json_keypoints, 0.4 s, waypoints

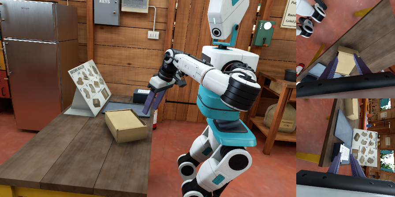R 354 -384 130, 79 41 -45, 50 -1 87, 34. L 406 235 189, 28 -20 -94, 57 82 0, 60. Base. Camera 408 1081 541, 1 -94 -34, -100 -4 8
{"right": {"points": [258.4, -432.5, 184.8, 340.1, -383.5, 107.0, 367.0, -383.8, 153.7]}, "left": {"points": [372.4, 259.0, 301.7, 429.1, 268.2, 188.9, 383.5, 202.1, 189.2]}, "base": [0.0, 0.0, 0.000]}

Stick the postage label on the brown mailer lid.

{"right": {"points": [274.6, -426.4, 143.9, 356.1, -377.4, 65.9, 383.1, -377.6, 112.5]}, "left": {"points": [372.6, 259.2, 301.5, 429.3, 268.3, 188.7, 383.6, 202.2, 189.1]}, "base": [0.6, 0.0, 0.001]}
